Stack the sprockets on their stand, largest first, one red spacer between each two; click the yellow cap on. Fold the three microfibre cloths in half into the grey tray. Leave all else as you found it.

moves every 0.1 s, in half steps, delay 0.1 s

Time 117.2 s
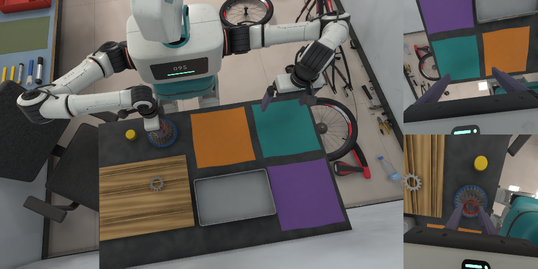C572 R448719326500600500483500599044e374648317 L564684337500600500402500482128e601651393

R500512500
R500512500
R500512500
R500512500
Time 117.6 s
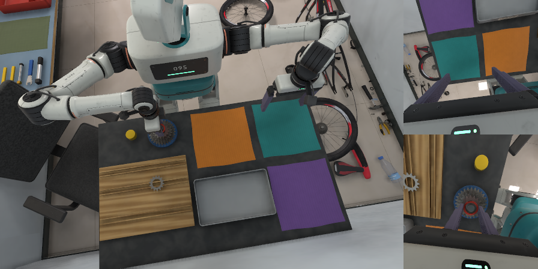C572 R448721326500600500483500598044e374649316 L564684337500600500402500482128e601651393

R502510500
R502510500
R500512500
R498512500
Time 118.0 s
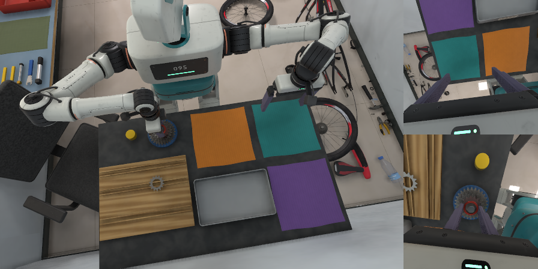C572 R448724326500600500483500598044e374650316 L564684337500600500402500482128e601651393

R500510498
R500510500
R500508500
hold
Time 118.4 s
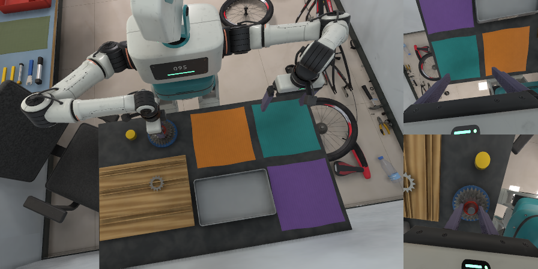C572 R448726326500600500483500599044e374651315 L564684337500600500402500482128e601651393

hold
R500500500500500500511
hold
hold
hold
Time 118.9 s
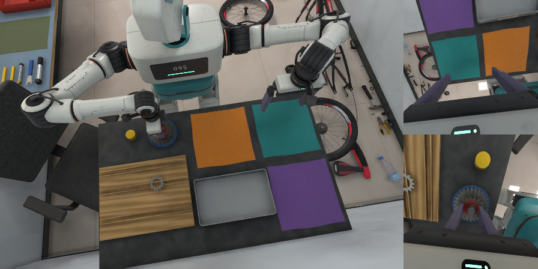C572 R448726326500600500483500599055e374651315 L564684337500600500402500482128e601651393

hold
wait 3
R500490500
R500478500
R499462496e498478511
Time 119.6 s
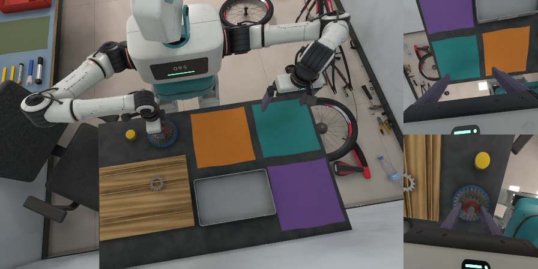C572 R448724326500600500483500598055e374650316 L564684337500600500402500482128e601651393

R500452488e496476511
R499462458500502500500e493490507
R498480427500504500500e494504501
R500494413500508500500e499512496
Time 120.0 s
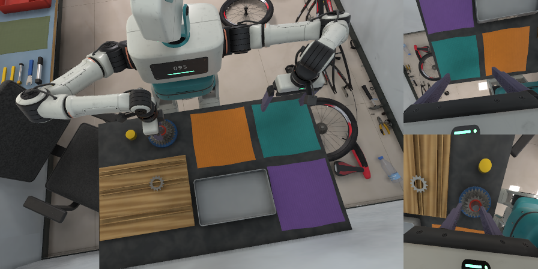C572 R448716320500600500484500599055e373647317 L564684337500600500402500482128e601651393

R500502409500510500518e505512493
R498510409500512500500
R498514409498514500500
R500516409498514500500
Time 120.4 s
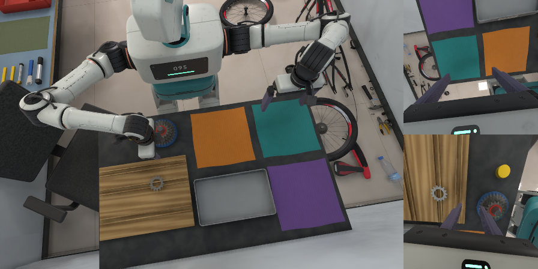C572 R447717300500600501492499600055e374650316 L564684337500600500402500482128e601651393

R500516409498512500500
R500518411498512500500
R500520415498512500500
R499528431498510500500
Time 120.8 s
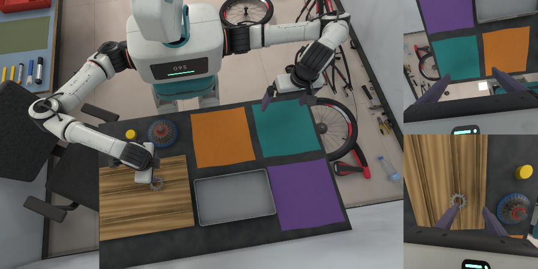C572 R447721278500600501503499600073e380655311 L564684337500600500402500482128e601651393

R501536453
R500534476e507508495
R500526490
R502512498
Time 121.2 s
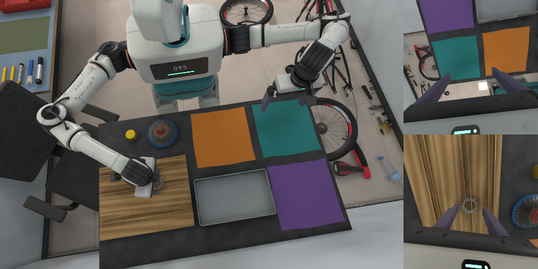C572 R446728272500600501505499600073e383657310 L564684337500600500402500482128e601651393

hold
R500500500
hold
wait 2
R500504500
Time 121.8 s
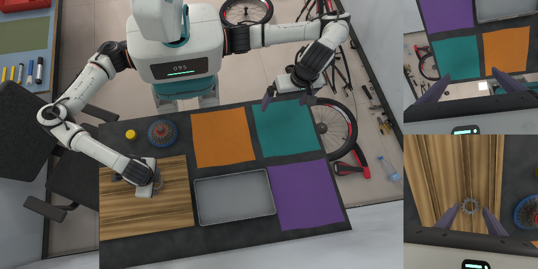C572 R447728272500600500505500600073e382657310 L564684337500600500402500482128e601651393

R500506498
R500510498
R500512498
R500512500
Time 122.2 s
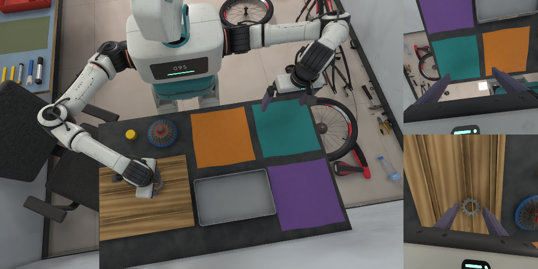C572 R446730271500600500505500600073e382658309 L564684337500600500402500482128e601651393

R500512500
R500510500
R500508500
hold
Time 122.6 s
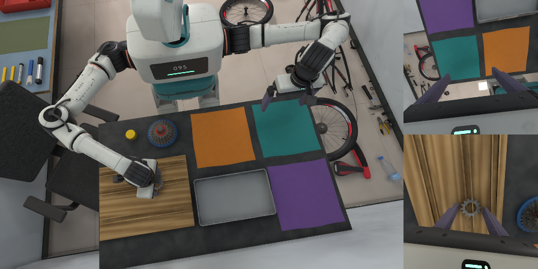C572 R446732271500600500505500600073e383659309 L564684337500600500402500482128e601651393

hold
hold
R500500500500502500474
hold
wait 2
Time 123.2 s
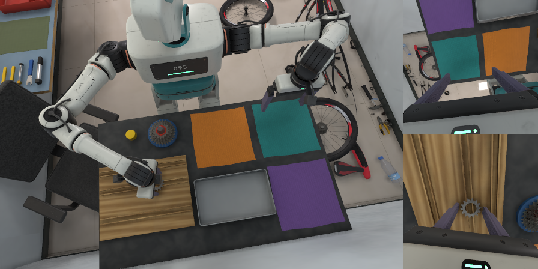C572 R446733271500600500505500600065e382659309 L564684337500600500402500482128e601651393

hold
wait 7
R500490500
R500478500
R499462506500498500500
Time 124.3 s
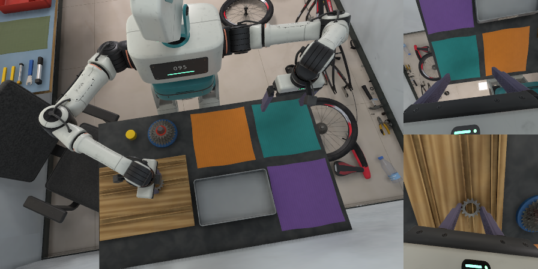C572 R447731271500600500505500600058e382658309 L564684337500600500402500482128e601651393

R499454520500496500500
R501454544500494500500
R501460569500492500500
R501468581500490500500
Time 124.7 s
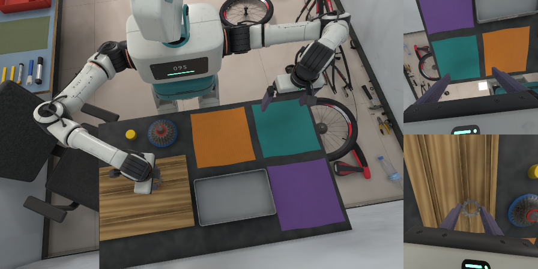C572 R447722278500600499502501600058e379654312 L564684337500600500402500482128e601651393

R501472583502488500500
R500474585502488500500e482478517
R502478587502488500500
R502484589502490502500
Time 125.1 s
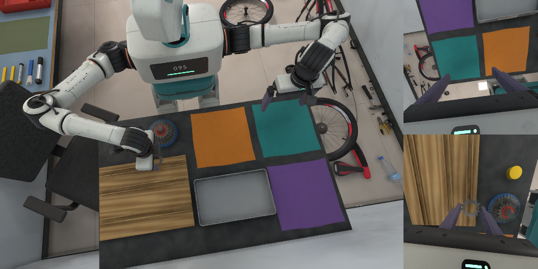C572 R447716296500600499493501600058e374650316 L564684337500600500402500482128e601651393

R500490589502490502500
R500496589502488500500
R501500585502490500500
R502506573502492500500e503488504
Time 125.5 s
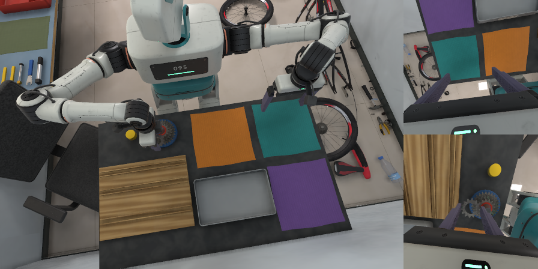C572 R448714316500600499485501599058e373647317 L564684337500600500402500482128e601651393

R501512557e505490503
R501518534e504498499
R500520514
R501512504
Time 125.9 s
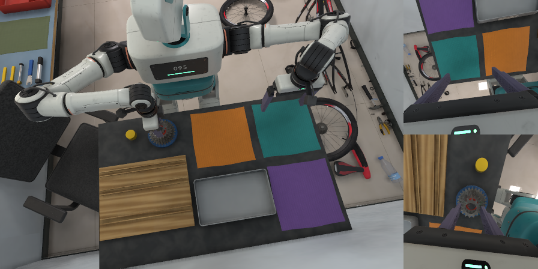C572 R448716326500600499482501598058e373646318 L564684337500600500402500482128e601651393

hold
R500500500
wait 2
R500502500
R500504500
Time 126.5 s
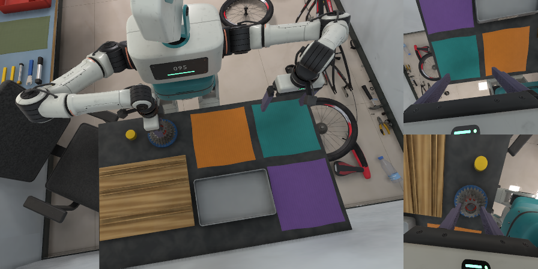C572 R448718326500600500482500598058e373647317 L564684337500600500402500482128e601651393

R500508500
R500510498
R502510498
R502510500
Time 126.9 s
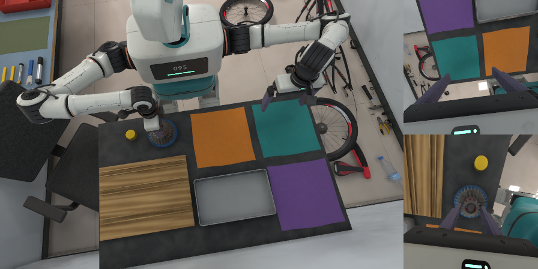C572 R448720326500600500482500598058e374648317 L564684337500600500402500482128e601651393

R500512502
R498512500
R500510500
R500510500
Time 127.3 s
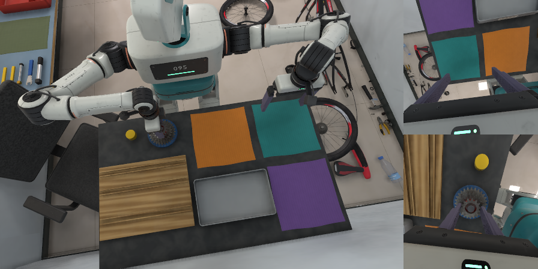C572 R448722326500600500482500598058e374649316 L564684337500600500402500482128e601651393

R500512500
R500512500
R500510500
R500510500
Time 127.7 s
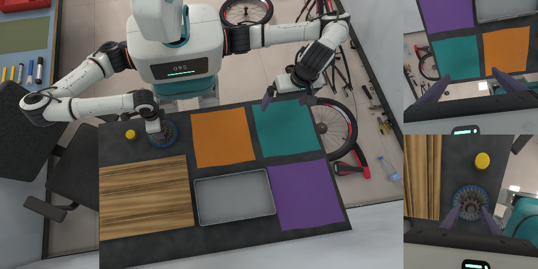C572 R448725326500600500482500598058e374650316 L564684337500600500402500482128e601651393

R500508500
R500506500
hold
hold
R500500500
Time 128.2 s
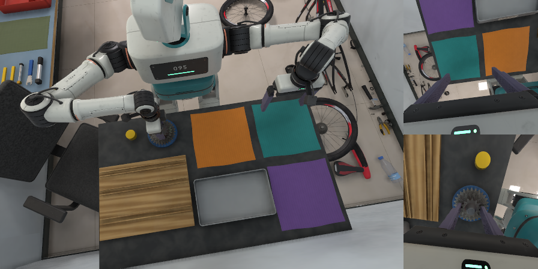C572 R448726326500600500482500598058e374651315 L564684337500600500402500482128e601651393

hold
hold
hold
R500500500500500500512
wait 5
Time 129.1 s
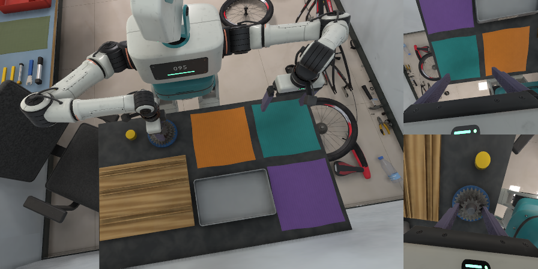C572 R448726326500600500482500598070e374651315 L564684337500600500402500482128e601651393

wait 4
R500490500
R498478500
R486466498
R469462497
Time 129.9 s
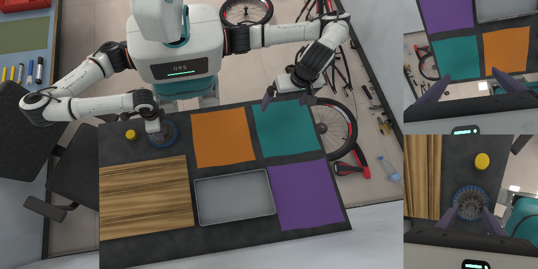C572 R447721326500600500482500598070e372649317 L564684337500600500402500482128e601651393

R444474495
R426492494
R419500491
R419500491500500502490
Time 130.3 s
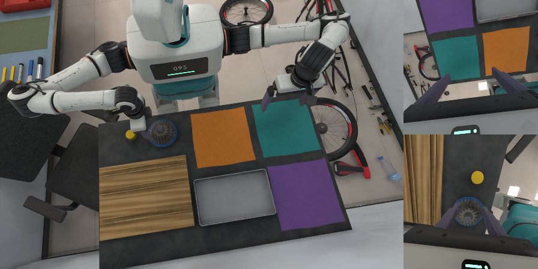C572 R432718325501600500482501598070e357654327 L564684337500600500402500482128e601651393

R420504493e431530564
R424510492e439532564
R438526494e452534554
R457540497
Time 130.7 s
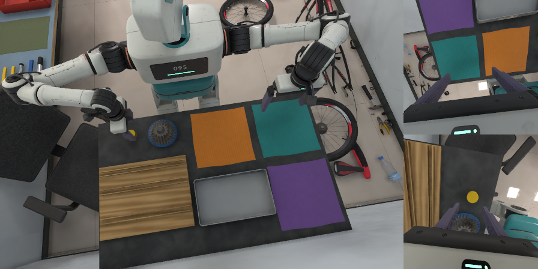C572 R417721324501600500482500598060e343661341 L564684337500600500402500482128e601651393

R479538497
R494530499
hold
R500504500
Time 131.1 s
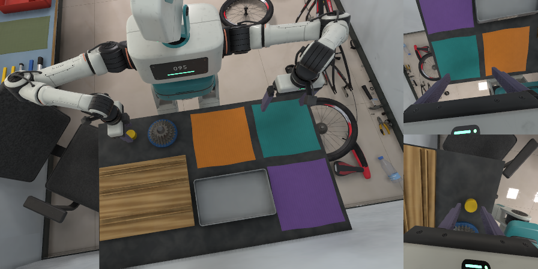C572 R414727323500600500482500598060e342665343 L564684337500600500402500482128e601651393

R500500500
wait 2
R500502500
R500504500
R500506500
R500510500
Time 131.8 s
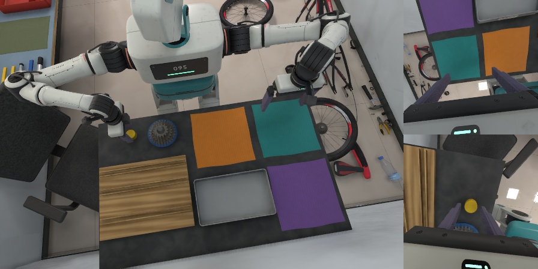C572 R414728323500600500482500598060e342665343 L564684337500600500402500482128e601651393

R500512500
R500512500
R500510500
R500510500
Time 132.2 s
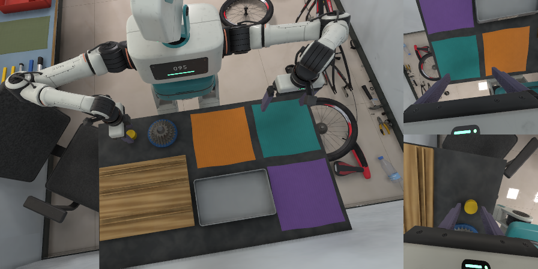C572 R414730323500600500482500598060e341666343 L564684337500600500402500482128e601651393

R500512500
R500512500
R500510500
R502508500
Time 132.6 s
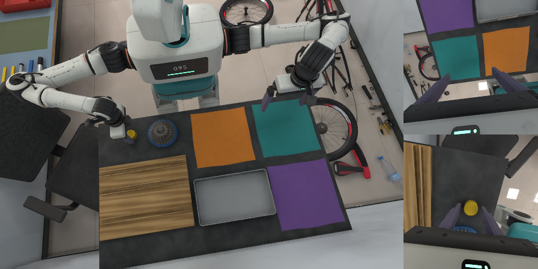C572 R414733323500600500482500598060e341666343 L564684337500600500402500482128e601651393

R502506502
R500504500
hold
hold
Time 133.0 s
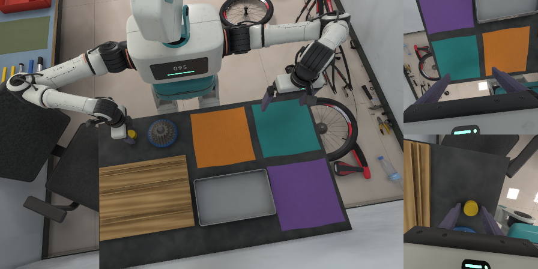C572 R414734323500600500482500598060e341667343 L564684337500600500402500482128e601651393

R500500500500500500466
hold
hold
hold
hold
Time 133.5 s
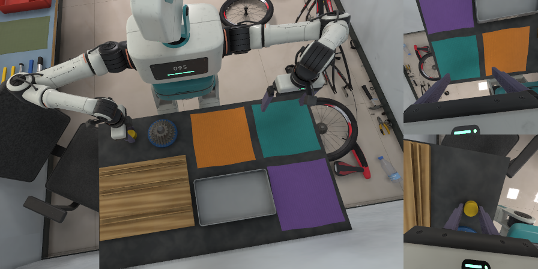C572 R414734323500600500482500598041e341667343 L564684337500600500402500482128e601651393

hold
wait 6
R500490500
R500476500
R500460500
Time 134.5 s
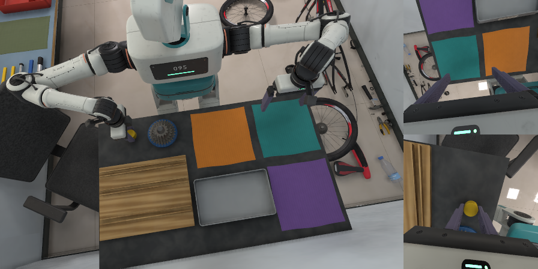C572 R414732323500600500482500598041e341666343 L564684337500600500402500482128e601651393

R502448500
R508436501
R517430503
R537440506e533452466
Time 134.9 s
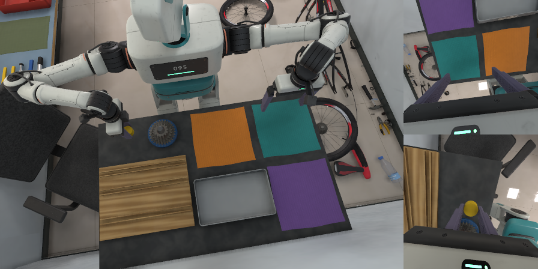C572 R416718323500600499482501598041e343661341 L564684337500600500402500482128e601651393

R560456507
R574476506
R580492507
R581500509
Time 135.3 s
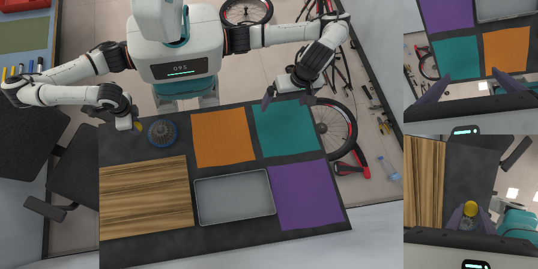C572 R430712325499600500482500598041e357651328 L564684337500600500402500482128e601651393

R581500509
R570504507502502498500e567474463
R556510505e555480475
R535514502500500498500
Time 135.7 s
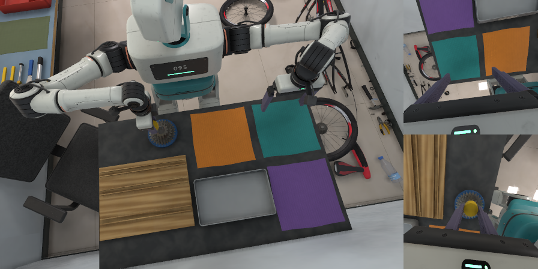C572 R446713326499600501483499599041e372645319 L564684337500600500402500482128e601651393

R518516501
R506512501
hold
hold
